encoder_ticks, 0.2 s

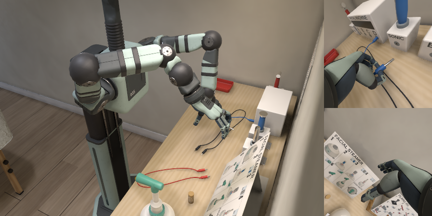R joints 152 31 50 100 61 -17 -24, 530 -189 451, 0 0 -100, 100 0 0, 81, tips 13 -10 103, 18 89 104, 3 90 105, -11 90 102. L joints 110 12 16 113 42 29 80, 467 265 65, 27 -24 -93, -33 -93 15, 2, tips 15 -28 90, 16 -48 92, 6 -38 53, -8 -36 47. Torso joints 812. Base. Camera 745 -863 1073, -39 69 -61, 88 47 -4
3780,2401,2620,3191,2739,1860,1777,81,13,-10,103,18,89,104,3,90,105,-11,90,102,3299,2184,2235,3337,2525,2373,2958,2,15,-28,90,16,-48,92,6,-38,53,-8,-36,47,812,0,0,2048

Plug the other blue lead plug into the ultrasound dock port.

3780,2401,2620,3191,2739,1860,1777,81,13,-10,103,18,89,104,3,90,105,-11,90,102,3244,2187,2254,3209,2556,2265,3027,0,18,-50,76,21,-26,73,6,-38,53,-8,-35,48,812,0,0,2048
